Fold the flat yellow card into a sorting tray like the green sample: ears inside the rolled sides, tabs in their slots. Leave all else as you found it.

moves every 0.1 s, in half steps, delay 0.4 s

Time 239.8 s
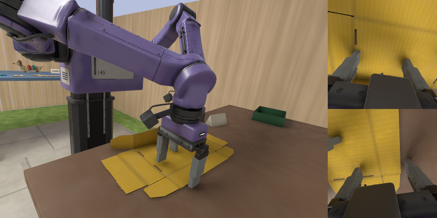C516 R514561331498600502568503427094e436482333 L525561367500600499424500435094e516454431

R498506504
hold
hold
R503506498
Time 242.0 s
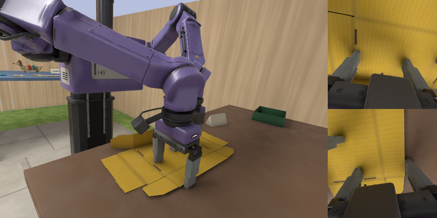C516 R513561333506599508568501427094e429482329 L525561367500600500423500436094e516454431

R501488509506506517500
R496482509503498524500
R494480513498494524500
R489478516491492520500
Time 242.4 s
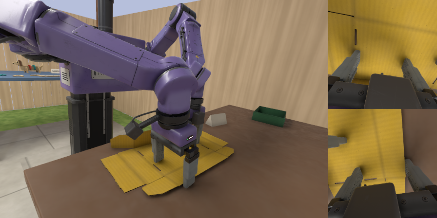C516 R513560333511599513565503424094e427483328 L524561367500600500423500436094e516454432

R486476523486494516500
R479480531485494507500
R473484537487496501500
R466496544e466476490
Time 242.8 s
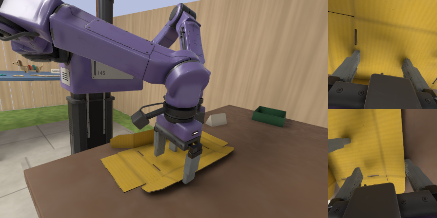C516 R512556334499599511564509424094e432481331 L524561367500600500423500436093e516454431

R463504546497498499500e468484489
R463514546
R467522541
R473530533
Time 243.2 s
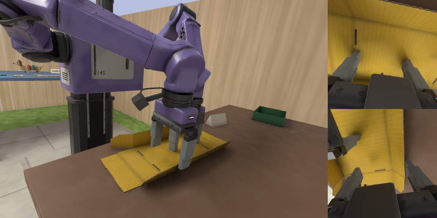C516 R508552339499600502565502424094e429474331 L524561367500600500423500436093e516454431

R480536524
R488534514
R492532510
R492534507
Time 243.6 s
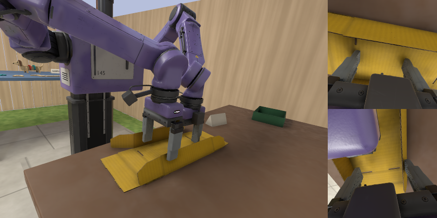C516 R502554346499600501566501425094e425473330 L524561367500600500423500436093e516454431

R494536506
R496536505
hold
hold
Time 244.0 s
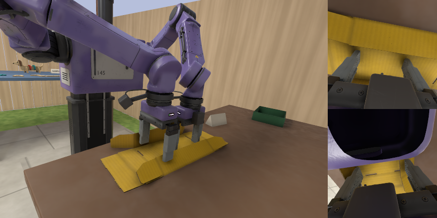C516 R501557348501600499566499424094e424472329 L524561367500600499423500436093e516454431

R497530502
hold
hold
hold
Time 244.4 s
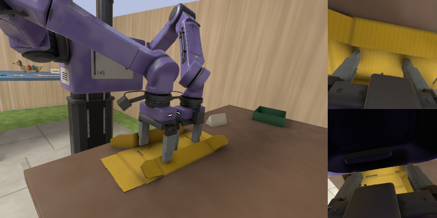C516 R500558348502600498565497424094e424472329 L524561367501600499423500436093e516454431

hold
hold
hold
hold
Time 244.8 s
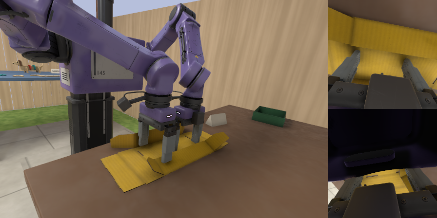C516 R500558348502600499566498424094e424473329 L524561367501600499423500436093e516454431

hold
hold
hold
hold
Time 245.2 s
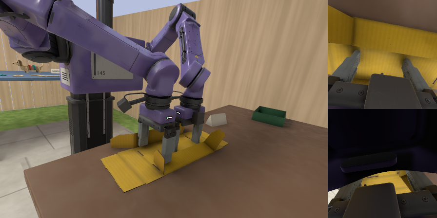C516 R500559349501600499566499424094e425473329 L524561367501600499423500436093e516454431

hold
hold
hold
hold
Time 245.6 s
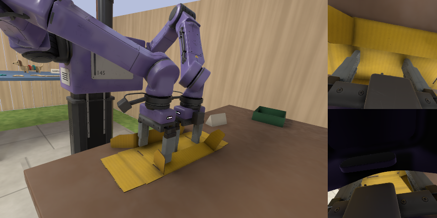C516 R500559349501600500566499424094e425473329 L524561367501600499423500436093e516454431

hold
R498498501504502502495
R497476502501508502500e488484500
R495452491501538502495e483468503
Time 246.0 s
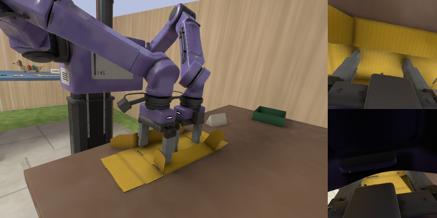C516 R500559349501600500566499425094e425473329 L524561367501600499423500436093e516454431

R497438469501574502495e482458509
R507440430503610501500e487454513 L502524499
R515454397503634501495e498462515 L502520499
R525472368503648501500e512476516
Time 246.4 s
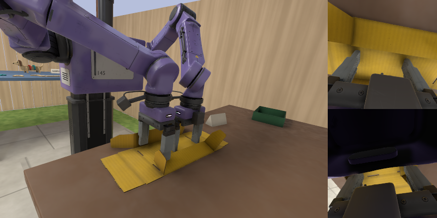C516 R499556349501600499562499421088e423471329 L524561367500600500423500436093e516454431

R529490356501652502495e528492516
R530512360501648502500e543510513
R529530375500634500495e549524512
R522554405500594500500e543538505
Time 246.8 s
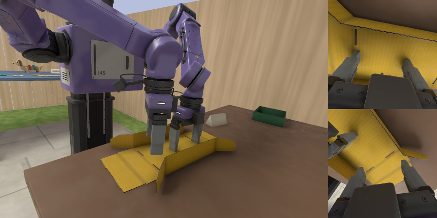C516 R501547336501600500498500400079e422464332 L524561367500600500423500436093e516454431

R508566436497552499495e526540496
R477560474
R448542506498504501495
R425520539
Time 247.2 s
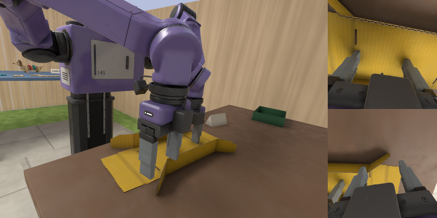C516 R505549315500600501429500430069e429467334 L524561367500600500423500436093e516454431

R423510566500498500495
R447504586e450454502
R478500595500498500495e478464511
R511496587
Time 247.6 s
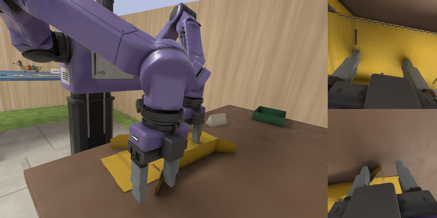C516 R499557314500600499423499436060e425467332 L524561367500600500423500436093e516454431

R534492575501500502496
R550494556
R561496542503500501500
R566500521
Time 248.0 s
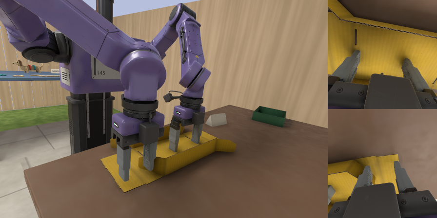C516 R492556328501600499423500436050e420461333 L524561367500600500423500436093e516454431

R564498501
R544488492
R519474493e503500501
R479460504
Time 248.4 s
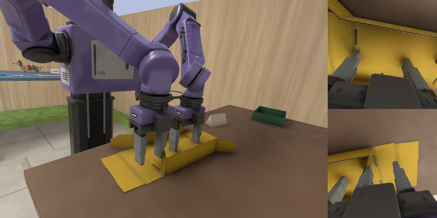C516 R501555336500600499423500436045e428460337 L524561367500600500423500436093e516454431

R441454515
R409462535
R388476551e403444498
R379490571e403450503
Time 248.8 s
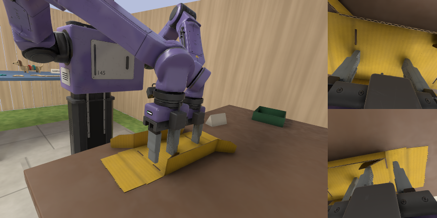C516 R505551336500600500423500436046e430460338 L524561367500600500423500436093e516454431

R375502583e408458507
R384518587e425466511
R399534580e448476511
R422554557e476492503
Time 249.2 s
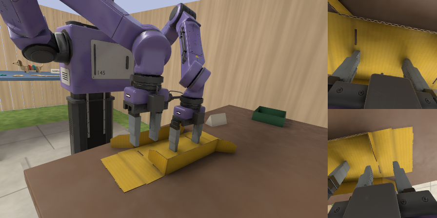C516 R488546343501600499423500436046e415451337 L524561367500600500423500436093e516454431

R448564527e499508494
R474556481e501520483
R498538443e495528477
R525520414e499532475
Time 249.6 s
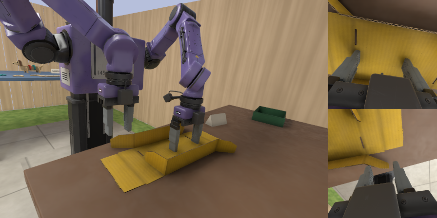C516 R471550356501600499423500436046e405446338 L524561367500600500423500436093e516454431

R551510406e514536477
R576502425e543530486
R590498452e563524497
R593492488e572514507
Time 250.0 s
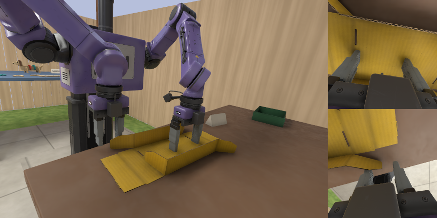C516 R468557350500600500423500436046e405450335 L524561367500600500423500436093e516454431

R584490512e568508515
R571492532e561502519
R558496545e553498522
R536500555e541492522
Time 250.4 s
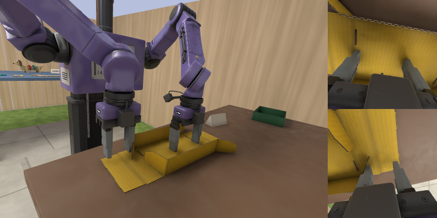C516 R481557341500600500423500436045e413454334 L524561367500600500423500436093e516454431

R518498557e527488521
R506486541
R499472514
R488458477
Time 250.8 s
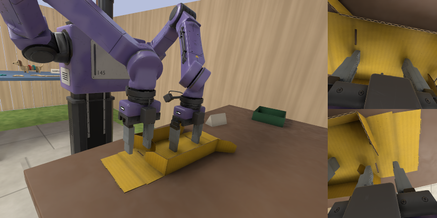C516 R491555348500600500423500436045e422454337 L524561367500600500423500436093e516454431

R470452443
R447466408e417502471
R428490385e406516461
R420518368499502503500e411532458
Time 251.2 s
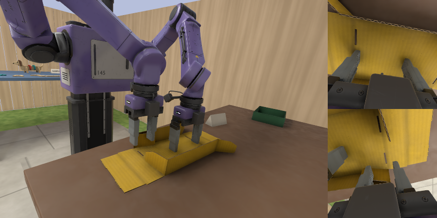C516 R491551353500600499423500436046e422451340 L524561367500600500423500436093e516454431

R420540368499504505500e426538463
R429554391499506505500
R442562423498506504500
R461560456
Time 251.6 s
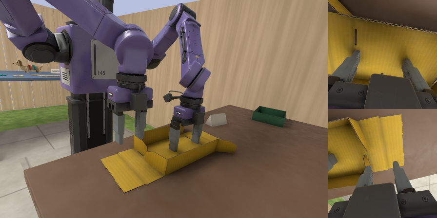C516 R481547336501600500423500436046e407452334 L524561367500600500423500436093e516454431

R479554477
R495540491
R506528499
R513514506
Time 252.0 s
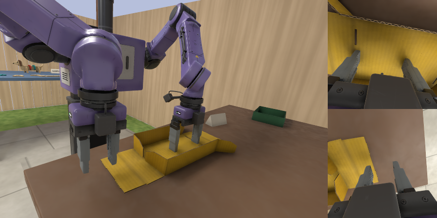C516 R470556322499600499421499438046e400458330 L524561367500600500423500436093e516454431

R517506508
R516502507
hold
R508502502
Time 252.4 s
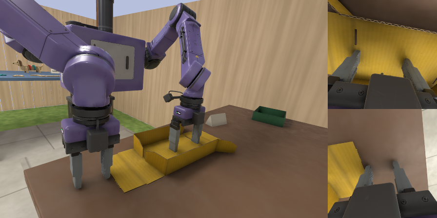C516 R470561321499600499421498438045e402460329 L524561367500600500423500436093e516454431

hold
hold
R509500499515500509500e512518493
R512498497525498518500e529528490
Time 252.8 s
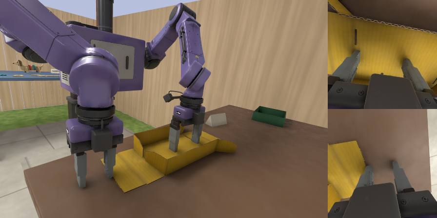C516 R471561322498600498421497438044e403459329 L524561367500600500423500436093e516454431

R514496496528492518500
R515492498519486512500
R514484501504486500500 L500520500
R514474503492492491500
R515464510482500483500
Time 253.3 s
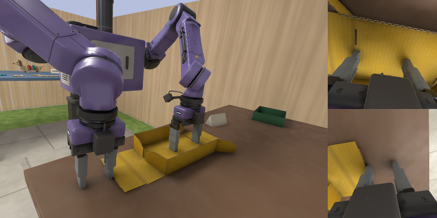C516 R471561321490599507423497437044e406463328 L525561367500600500424500435093e516454432

R518456515480506482500
R527450521486506485500
R536446528493504492500e496470516
R548446536
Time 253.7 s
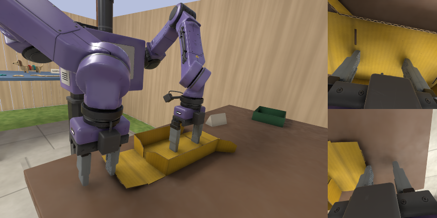C516 R472557322492600505426497433045e406461329 L525561367500600500424500435093e516454431

R559448546
R567456553
R574466556
R574482556e563490523
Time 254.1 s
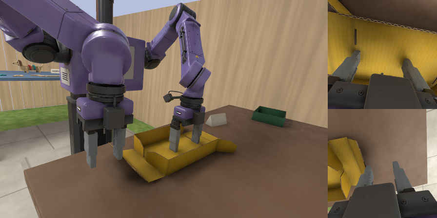C516 R477549326498600498424498435045e404455332 L525561367500600500424500435093e516454431

R570498553e564500520
R563516546e559508516
R554528539e555512513
R541538529e545516508
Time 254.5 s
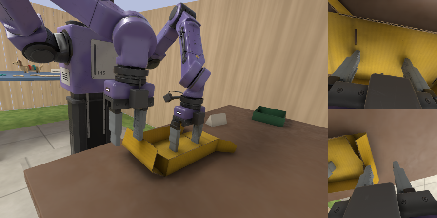C516 R487542335498600498424497435045e413451336 L525561367500600500424500435093e516454431

R528542518
R515544510
R505544501
R499542494501500497500
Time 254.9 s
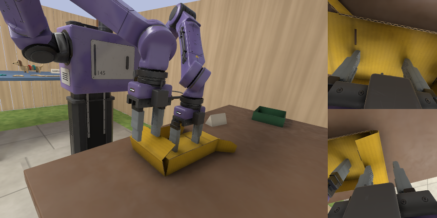C516 R496545342498600498424498435045e423453339 L525561367500600500424500435093e516454431

R494540490502500496500
R494530490
R496518493
hold
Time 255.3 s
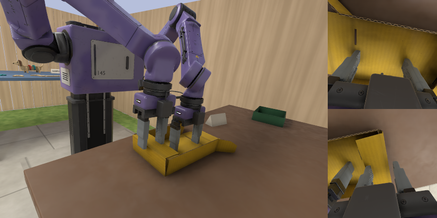C516 R498551344499600499424498435046e426455339 L525561367500600500424500435093e516454431

hold
hold
hold
R501504497501500502460
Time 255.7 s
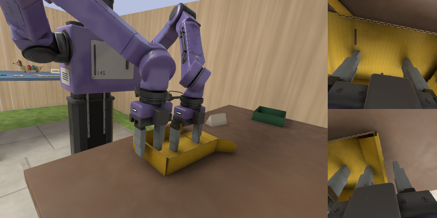C516 R497555343500600500424500435046e425457338 L525561367500600500424500435093e516454431

R501504497501500502460
R500502496501500502475
hold
R503502498500500500500 L502502496
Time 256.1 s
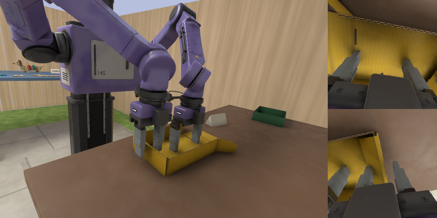C516 R497555343500600500424500435025e425457338 L525561367500600499424500435093e516454431

hold
hold
hold
L500502500
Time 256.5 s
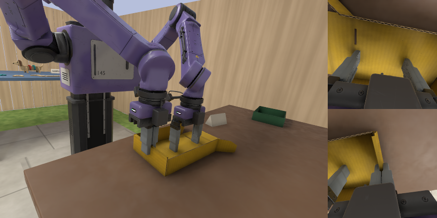C516 R496555343500600500424500435005e425457337 L525561367500600500424500435093e516454431

R500502500500500500507
R500508500
R500514500
R500520500
R500526500
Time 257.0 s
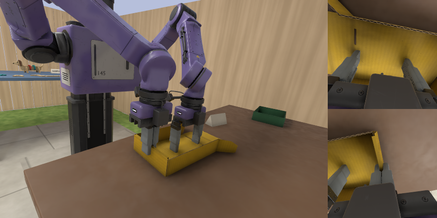C516 R497555343500600500424500435005e425456338 L525561366500600500424500435094e516454431

R500530500 L503500498
R500530500501500502507 L508498498
L510488497
L511478498
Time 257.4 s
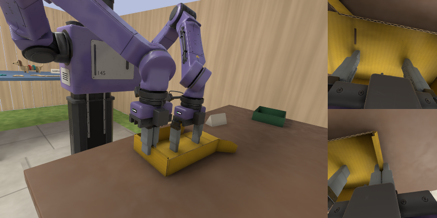C516 R497555343501600500424500435006e425457338 L525561367500600500424500435094e516454431

R499524498 L512460504
R499518498 L513446513
R499512498 L517440525
R499508498 L521444531
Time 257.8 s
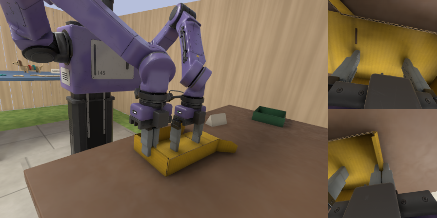C516 R497556343500600499424500435006e426457338 L525560367500600500424500435094e516453432

R499506498 L518460529
L511478519
hold
hold
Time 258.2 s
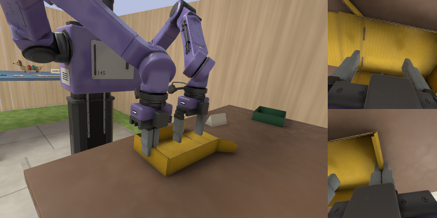C516 R497556343500600499424500435006e426457338 L527551370500600499424500435094e516447438

hold
hold
hold
L502502499
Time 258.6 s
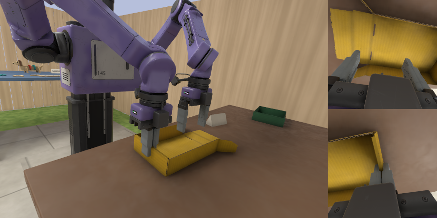C516 R497556343500600500424500435006e426457338 L529547373500600500424500435094e516445441

L503504498
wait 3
R503504498500500500540 L505496535500500500460
R509504499501500502540 L507494573500500500460
R518504506498500504540 L505494616500500500470
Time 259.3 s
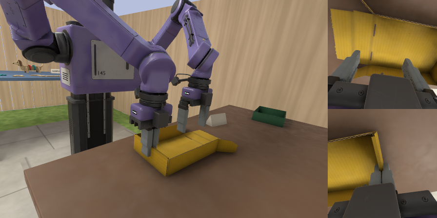C516 R497556343500600500424500435006e426457338 L529548373500600500424500435094e517445441

R524504516496500505540 L499498641e506446595
R529510525496500505540 L488512646e501452591
R530520526498500504515 L482528633e499466571
R526526519 L483550599e501486532
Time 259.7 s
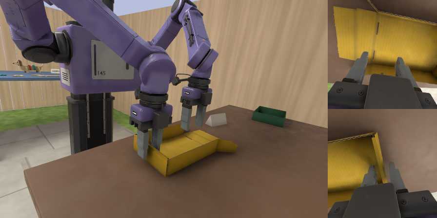C516 R498557342500600500424500435046e427457338 L530547379500600500424500435053e517440447

R516530511 L496562563e507506500
R508528505 L525554525e523522484
R503526501 L555536495e535532481
R500522500 L577518460e543540478
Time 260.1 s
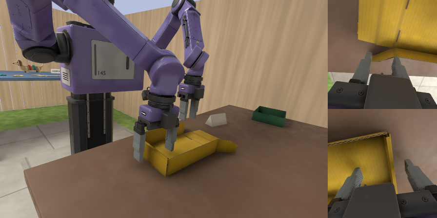C516 R502558346497600498424496435094e434459341 L528549401500600499424500435046e517434460

L582508431e542546470
L561504411
L530498402
L493494408
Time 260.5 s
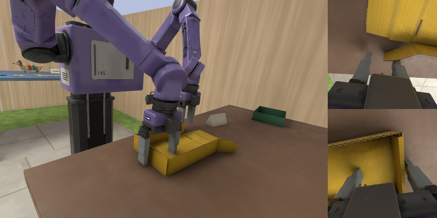C516 R503561347498600498424498435093e435461341 L532557406500600499424500435046e521438457

L471490422
L455490438
L447494455
L443498476
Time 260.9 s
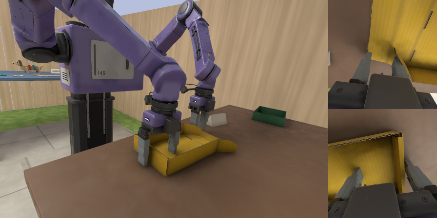C516 R504561347499600499424499435093e434461341 L541557393500600500424500435046e525445449

L443498495
L460488503
L485472502
L528460492
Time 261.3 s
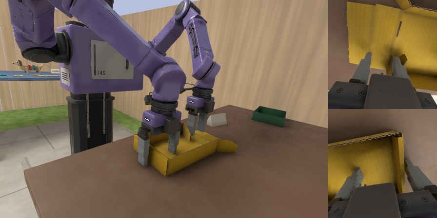C516 R504561347500600499424499435093e434461341 L534556383500600500424500435046e520445443

L564454482e527504521
L599462463e544528506
L618476444e550550486
L630490425e547574462
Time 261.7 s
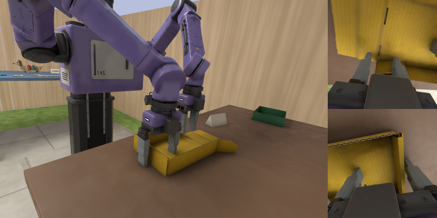C516 R504561347500600499424499435093e434461341 L527553383501600500424500435046e517442445

L631502415e542592446
L620518413e533608438
L605534419
L581554441
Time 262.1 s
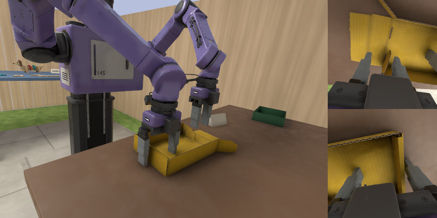C516 R504561347499600499424499435093e434461340 L542547377500600500424500435046e524448444

L557566470
L529558513
L506540552
L479518581
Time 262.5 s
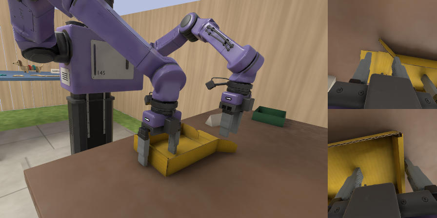C516 R504561347500600500424499435093e434461340 L561549364500600500424500435046e529467434

L452508590
L428502570
L414500543
L414496508e470458504
